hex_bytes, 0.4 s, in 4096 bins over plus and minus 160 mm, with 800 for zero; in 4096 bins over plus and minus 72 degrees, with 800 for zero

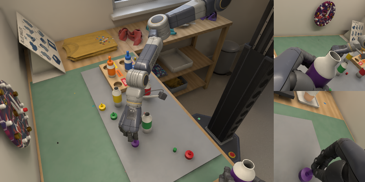R -18 657 392, -1 100 -2, -24 -2 -97, 0, tips 14 44 124, 24 52 125, 6 53 125, -10 40 61, -21 40 55. L 231 470 173, -10 49 86, 99 0 12, 19, tips 16 -27 124, 23 -59 125, 6 -63 124, -10 -43 56, -22 -42 51. Base. Camera 731, -1 71 70, 100 1 0

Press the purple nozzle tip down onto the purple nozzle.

8077F58DE8048017FBFFF8008127F97F77F27FC8017F27FF80180C7F77FC8007F4806800805800800800F5D800800800800800800800800800800800800800800800800800800
